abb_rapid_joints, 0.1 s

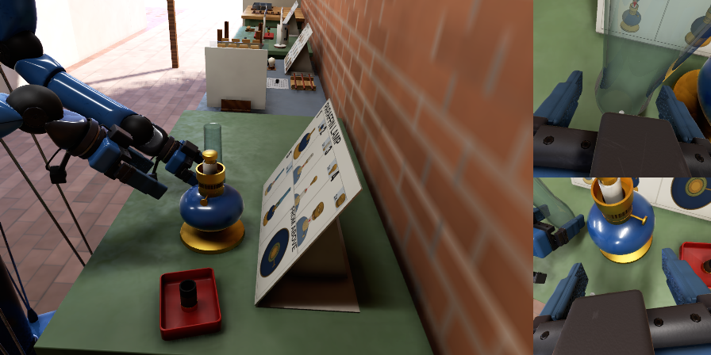R joints -32 -22 115 0 -48 -1, 395 -15 978, 60 38 -70, 54 -84 0, 94. L joints -8 -16 81 -45 -15 51, 469 203 853, 82 7 -57, 9 -100 0, 93. Torso joints 842. Base. Camera 654 -619 1350, -5 86 -50, 100 9 4
T_ROB_R: MoveAbsJ [-32.4,-22.4,115.2,0.3,-47.6,-0.7], vmax, fine, tool0;
T_ROB_R: g_MoveTo 94.0;
T_ROB_L: MoveAbsJ [-7.8,-16.1,81.4,-45.0,-15.0,51.4], vmax, fine, tool0;
T_ROB_L: g_MoveTo 93.5;
Set_torso [842.1];
Set_base [0.0,0.0,0.0];

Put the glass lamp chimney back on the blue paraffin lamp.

T_ROB_L: MoveAbsJ [-7.8,-16.0,81.4,-44.6,-15.1,50.9], vmax, fine, tool0;
Set_base [-0.1,0.2,0.0];
